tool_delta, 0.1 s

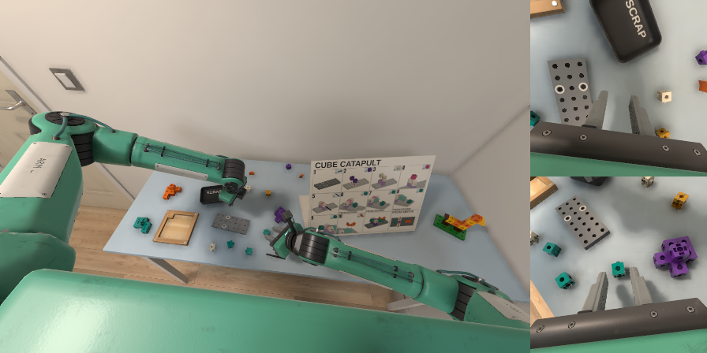R 24 668 286, -52 70 49, 69 1 72, 32. L -123 633 415, -13 97 21, 48 -12 87, 32. Base. Head 6 50. Camera 1488, 0 77 64, 100 0 0

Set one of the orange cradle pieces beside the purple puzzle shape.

R500499499500500500500 L503564503490521523500 B500500500
